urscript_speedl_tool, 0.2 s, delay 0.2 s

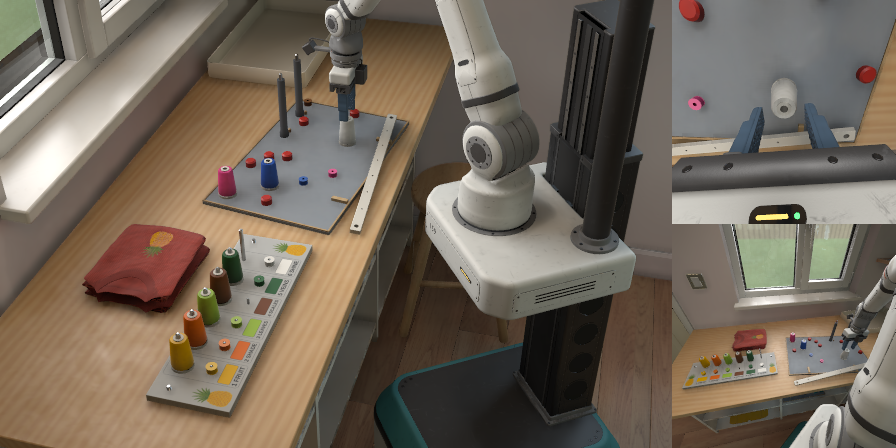R 1 1082 1885, 0 100 0, 28 0 96, 45. Base. Camera 1176, -1 60 80, 100 2 0

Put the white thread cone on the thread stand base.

speedl(in_tool([0.000, -0.001, 0.060, 0.00, 0.00, 0.00]), a=5)
rq_move(150)
set_base([0.000, 0.000, 0.00])
